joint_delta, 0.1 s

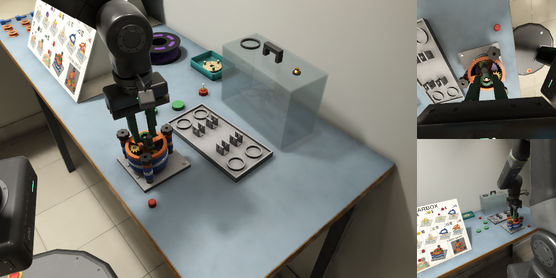R joints -10 25 107 0 48 89, 436 1 97, 0 0 -100, -98 -20 0, 25. Torso joints 458. Base. Camera 407 -542 567, 22 70 -68, 95 -31 -1

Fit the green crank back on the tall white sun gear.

R499511506500483500475 B500500500
